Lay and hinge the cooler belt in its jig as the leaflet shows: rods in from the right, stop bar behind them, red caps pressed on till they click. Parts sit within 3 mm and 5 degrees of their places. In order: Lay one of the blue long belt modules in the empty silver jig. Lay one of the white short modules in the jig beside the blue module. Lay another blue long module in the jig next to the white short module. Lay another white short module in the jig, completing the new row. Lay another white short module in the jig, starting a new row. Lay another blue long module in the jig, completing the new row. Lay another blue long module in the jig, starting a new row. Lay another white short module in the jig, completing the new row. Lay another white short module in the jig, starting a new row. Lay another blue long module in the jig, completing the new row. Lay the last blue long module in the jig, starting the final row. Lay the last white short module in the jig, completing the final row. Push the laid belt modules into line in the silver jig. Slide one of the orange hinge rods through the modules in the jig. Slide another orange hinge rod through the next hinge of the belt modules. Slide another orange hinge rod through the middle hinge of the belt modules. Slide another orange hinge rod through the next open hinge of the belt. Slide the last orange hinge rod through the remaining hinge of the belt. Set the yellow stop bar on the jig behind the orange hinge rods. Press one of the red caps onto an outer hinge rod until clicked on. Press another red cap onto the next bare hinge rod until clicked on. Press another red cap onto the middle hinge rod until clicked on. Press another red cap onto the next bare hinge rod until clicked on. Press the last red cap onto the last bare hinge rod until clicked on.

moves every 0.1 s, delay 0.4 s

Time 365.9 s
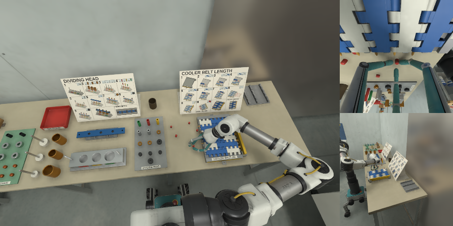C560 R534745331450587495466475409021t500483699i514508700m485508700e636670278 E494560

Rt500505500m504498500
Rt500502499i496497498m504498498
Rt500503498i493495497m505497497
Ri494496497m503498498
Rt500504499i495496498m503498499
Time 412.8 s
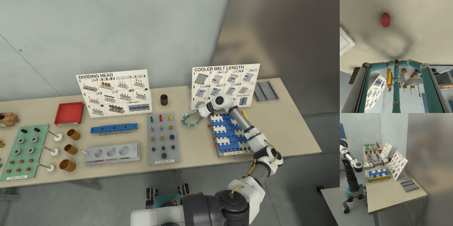C561 R523742371433574493472467410007t500489699i511507699m494504697e615697299 E494560

R521495479506498460500
R520496479505498460500
R520497479505498460500
R519497479505497460500e477475532
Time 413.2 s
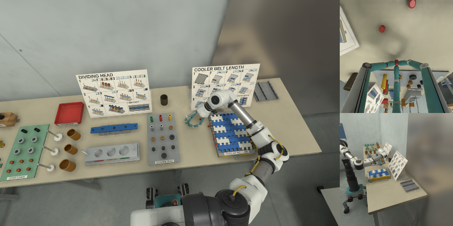C561 R531740366463593497465483408007t500489699i511506700m495503697e617688303 E494560

R519498479505497459500e474466535
R519499479504497459500e470459537
R520501478504498460500e462459537
R520502480503498463500e461458534
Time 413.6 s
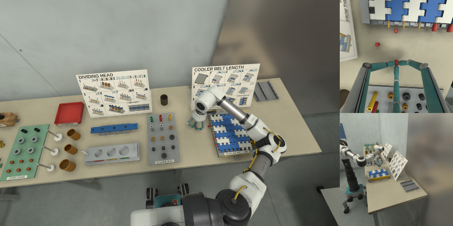C561 R541740360507600503465505406007t500489699i511506700m495503697e611681313 E494560

R520505482503499467500i492491496m502500500e460460530
R519507487502499474500e468468522
R518510491501500483500e478479513
R514509495500500491500e491488505
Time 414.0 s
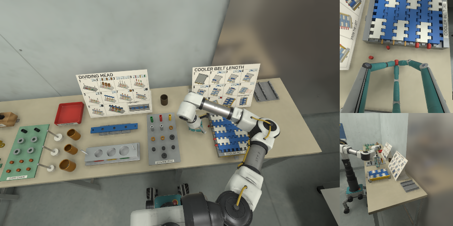C561 R551740353550586508475524406007t500489699i511506700m495503697e600668325 E494560

R510507497e498491501
R506503499e500491500
Re500491500
R500500499
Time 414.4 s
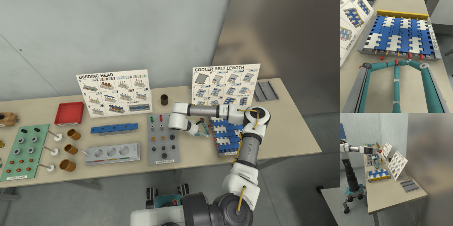C561 R558742350569572511482531407007t500490699i511506700m495504698e591659331 E494560

hold
hold
hold
hold
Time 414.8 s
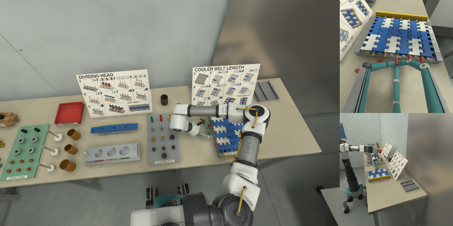C561 R560743350570571510482531407007t500490699i511506700m495504698e590656331 E494560

R500499499502502500500e501495500
R502499499504504501500e502493499
R504499500505505501500e501490499
R505498500504504501500e503489498
R506499500e503488498
R507499500e505490497
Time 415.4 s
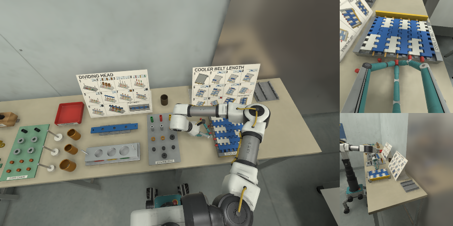C561 R560743350569571510481532407007t500490699i511506700m495504698e590655331 E494560

R507499500e505491497
R507499499e505491497
R507499499e505493497
R507498500e507494496
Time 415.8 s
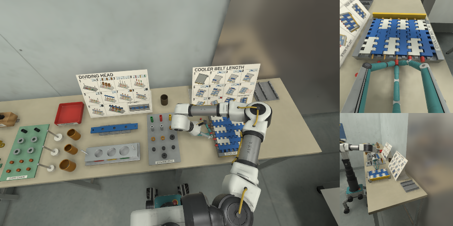C561 R562744350569572510477535409007t500490699i511506700m495504698e591651331 E494560

R506498500e507498496
R506499499e505497497
R505500499e506501497
Re504499498
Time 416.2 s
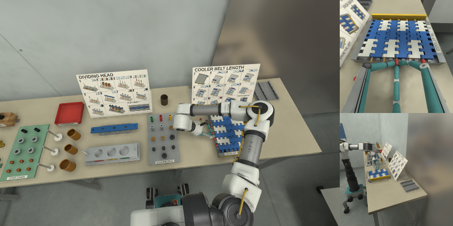C561 R565744351569572510477535409007t500490699i511506700m495504698e592649330 E494560

hold
hold
Rt500505499i494489497m504499499
hold
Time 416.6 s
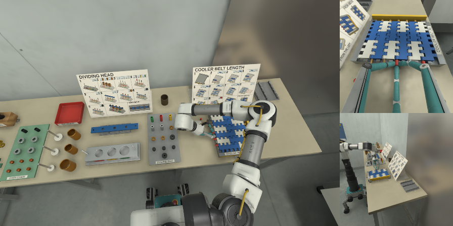C561 R566743351569572510477535409006t500490699i509507699m494504698e594648330 E494560

hold
R503500499
R501500499
R499500499
R498501498500499500500i495489497m505499498
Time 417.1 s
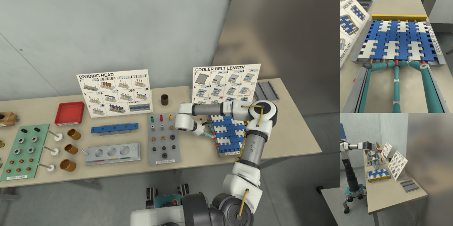C561 R567743351569572510477535409006t500491699i509507699m494504698e594647330 E494560

R498501498500496500500
R498501497500493500500
R500500497500493500500
R502500498500494500500
R504499499
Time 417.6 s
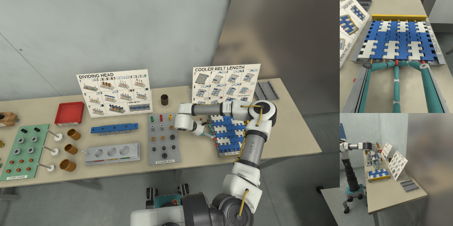C561 R566743351569572511477535409006t500490700i510506699m495504698e593648330 E494560

R505500500m502499499
R506500500
R506500500
R506500500
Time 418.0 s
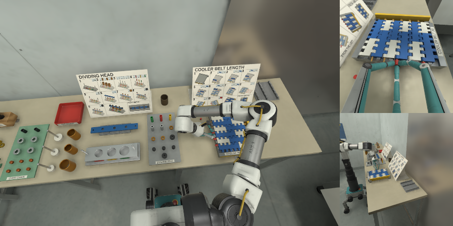C561 R565743350568572516484535408006t500489700i510506699m496504697e593647330 E494560

hold
hold
hold
R504501500501502499500t500508498i494489497m506497498
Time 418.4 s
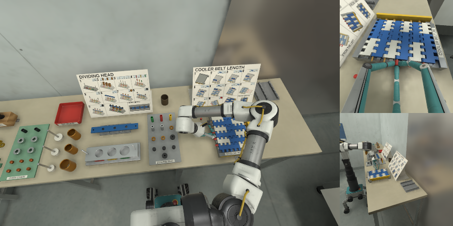C561 R566743351567572516485535407006t500490700i509507699m495504697e595647329 E494560

R503501500501503499500t500510496i491487495m509495496
R501500500501505499500i491486495
R499500500500506500500
R498500500500506500500
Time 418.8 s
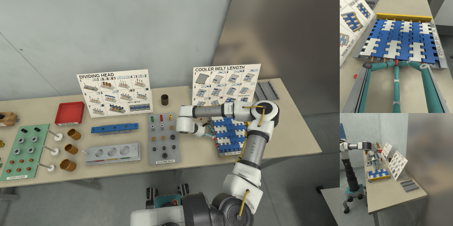C560 R567743351568572516485535408006t500490700i508507699m495504697e595647329 E494560

R497500499500505500500t500508498i493490497m505497498
R497499499t500503499i497497499m501499500
Rt500500499i499501500m499501500
Rt500499499i500502499m498501500
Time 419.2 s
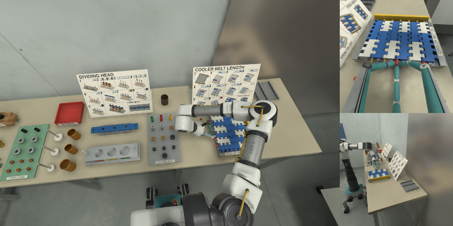C561 R566743351569572512479535409005t500490699i509506699m496503697e593648330 E494560

Rt500499500i501501499m498501500
Rt500498500i502501499m498501500
Rt500497500i503501500m497502500
Rt500496500i502501500
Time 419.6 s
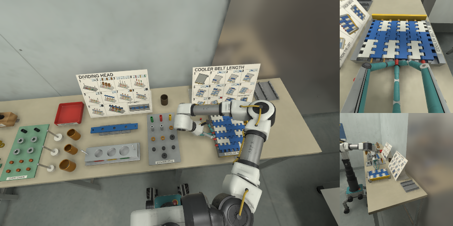C561 R565743350569572510477535409008t500488699i510508699m495504697e592648330 E494560

Ri501500500
R499499499
Ri499500500
R496499499
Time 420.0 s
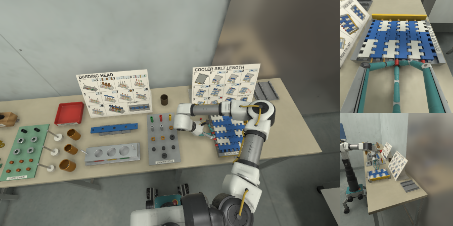C561 R564743350569572510477535409014t500486699i513509698m492506697e591648330 E494560

R493499499t500497501
R489499498500500501500t500498501
R488498498500500504500i501500500m497501501
R492497498499501510500i502500501m496502502
R497496499498501516500m495502502
R501495499497501520500
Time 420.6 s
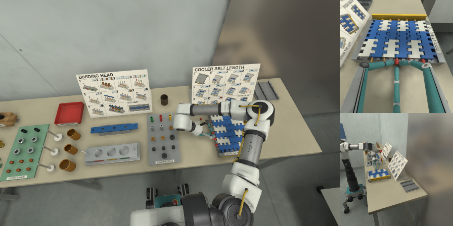C561 R563743350569572510477535409016t500483699i512509698m491506697e590648331 E494560

R503495499497501522500
R503495500498501523500
R503495500498501523500m499500501
R504495500498501523500
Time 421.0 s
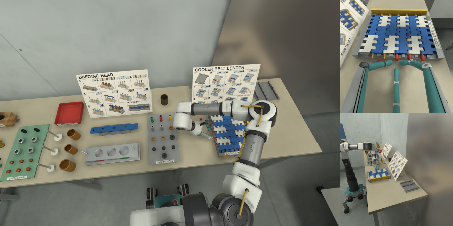C561 R561743350560579509472531409020t500483700i514509699m487508699e598647327 E494560

R504495499497501523500
R504496500497501523500
R503496500497501523500
R503497500497501520500
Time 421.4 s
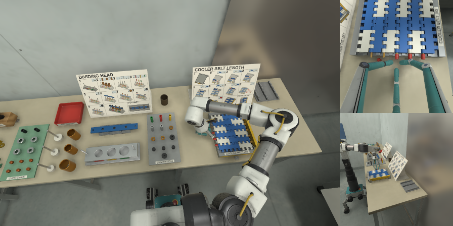C561 R560743350538592506465520409021t500483700i514509699m486509699e613648315 E494560

R502497500498501517500
R501498500499501511500
hold
R499499499500500502500
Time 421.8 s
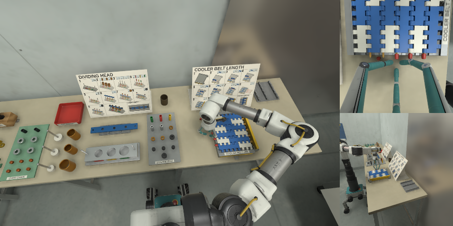C561 R559742350513599502460507409021t500483700i514509699m485509700e625651302 E494560

R499499499t500503500i498498500m503498500
Rt500505500i496497500m505497500
Rt500505500m505497500
Rt500505500i496497500m505497500
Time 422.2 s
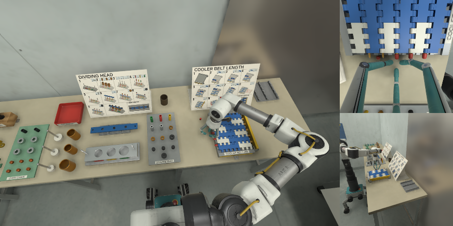C560 R559742350500600500459500409021t500483700i514509699m485509700e628653297 E494560

Rt500501500i499499500m502499499
Rt500505498i494496498m507496497
Rt500502500i499499500m501500500
R500500499t500503499i497498499m503498499
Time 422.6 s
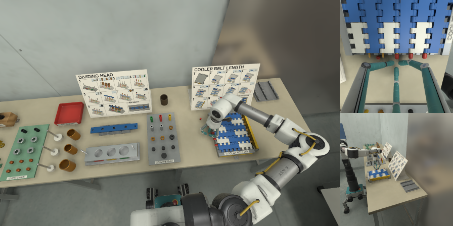C561 R559742350500600500459500409011t500488700i510506699m490506700e628653297 E494560

R502501499t500505498i493497497m507496497e502497497
R505501499t500500501i500500501m499501501e503497495
R507500500e504500493
R508499500e505503492
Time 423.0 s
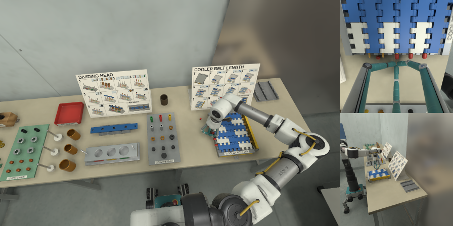C561 R559742350500600500459500409003t500492699i507504699m494503699e628653297 E494560

R507499500e505501493
R506498500m499500500e504502493
R505497500e504501494
hold
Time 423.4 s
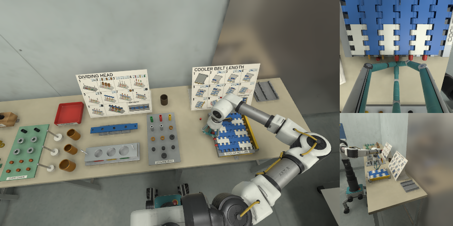C561 R561743351500600500459500409003t500492700i507504700m494504700e629652295 E494560

R502497499
R501497499
hold
Rt500499500
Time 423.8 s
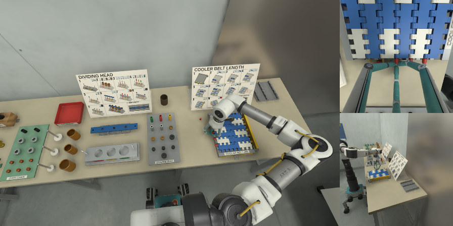C561 R563743351500600500459500409004t500492700i507505700m493504700e630652294 E494560

R500498499t500499499i501498499
hold
hold
Ri502497500
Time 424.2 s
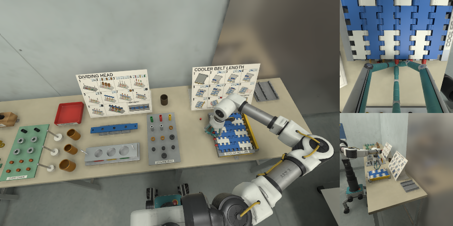C561 R564742351500600500459500409004t500492700i507506700m493504700e630652294 E494560

Ri501497500m502499500
R499498499t500504498i495495497m507496497
R497498499t500508497i489492495m512493495
R493496498t500510496i487491494m512493494
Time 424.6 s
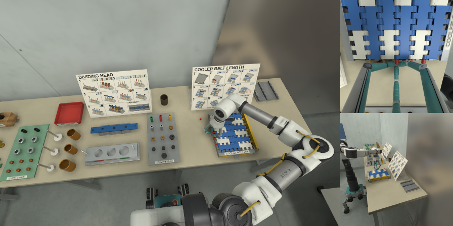C561 R564742351500600500459500409005t500491699i507506699m493504700e630652294 E494560

R489492498t500509497
R487486498t500503499i494495497m506497497
R487481499500500499500t500482502i514508501m486509501
R491480501500500497500t500465503i536521502m463522502
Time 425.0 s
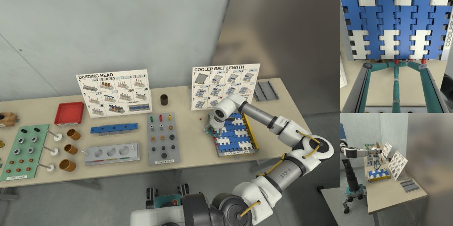C561 R563742351500600500459500409000t500493698i505504698m496502698e630652294 E494560

R495482505500500495500t500454502i543525502m457526502
R499486509501500493500t500468500m469518500
R502491511501500491500
R504494512501500490500t500496499
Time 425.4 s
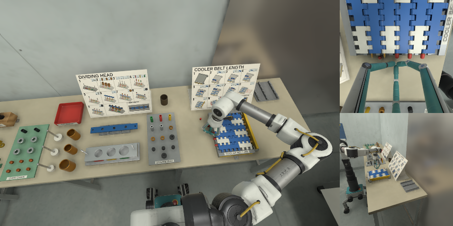C561 R560737351501600500459501409031t500476700i518511699m482510700e628650297 E494560

R505495512501500490500
R505496513501500490500
R505496513501500490500
R505496513502500490500
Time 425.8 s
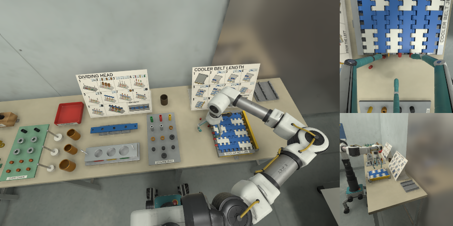C561 R561734354510600501459505409099t500444700i548528700m452528700e624648302 E494560

R505496512502500490500
R505496512502500489500e485492515
R505496512501500489500
R505496513501500489500
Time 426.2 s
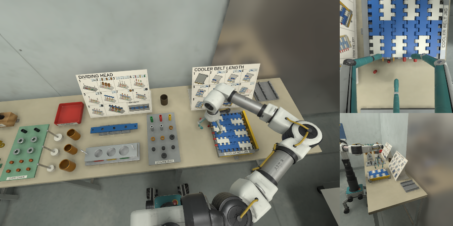C561 R564733359521598502460510409100t500444699i549528700m451528700e620646307 E494560

R505496513501500490500
R506497512501500490500
R506497512501500491500
R506499511501500491500
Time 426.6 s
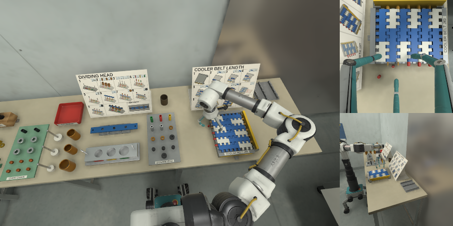C561 R566731364532595503462516409100t500444699i549528700m451528700e615643312 E494560

R506502509501500493500
R506505506501500495500
R504506503501500497500
R503504501
